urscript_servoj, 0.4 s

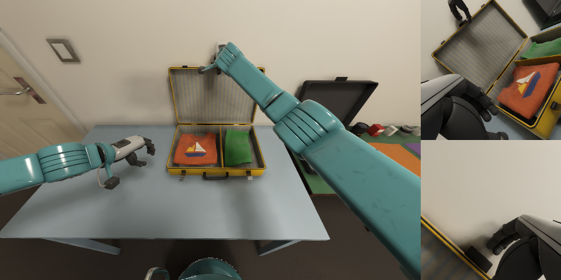R joints 88 -6 -49 38 -2 -42 50, 807 -28 372, 67 3 -75, 74 3 67, 56, tips 15 11 124, 21 82 125, 4 82 125. L joints 67 76 -76 136 33 -47 56, 451 228 178, 24 -10 -97, -89 38 -26, 28, tips 15 -25 124, 21 -68 125, 4 -69 125. Torso joints 302. Base. Head 1 46. Camera 151 1 578, 70 1 -72, 1 -100 0
servoj([1.5333, -0.1038, -0.8562, 0.6648, -0.0315, -0.7316, 0.8772]) # right
rq_move(106) # right
set_thumb([0.015, 0.011, 0.124]) # right
set_index([0.021, 0.082, 0.125]) # right
set_middle([0.004, 0.082, 0.125]) # right
servoj([1.1657, 1.3261, -1.3278, 2.3767, 0.5677, -0.8152, 0.9705]) # left
rq_move(180) # left
set_thumb([0.015, -0.025, 0.124]) # left
set_index([0.021, -0.068, 0.125]) # left
set_middle([0.004, -0.069, 0.125]) # left
set_torso([0.302])
set_base([0.000, 0.000, 0.0000])
set_head([0.0089, 0.8007])

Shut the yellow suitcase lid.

servoj([1.6410, -0.2554, -0.9998, 0.2223, 0.0030, -0.4778, 1.0142]) # right
set_thumb([0.015, 0.010, 0.124]) # right
set_middle([0.005, 0.083, 0.125]) # right
servoj([1.1662, 1.3171, -1.3302, 2.3606, 0.5743, -0.8098, 0.9629]) # left
set_base([0.000, 0.000, -0.0004])
set_head([0.0090, 0.8027])
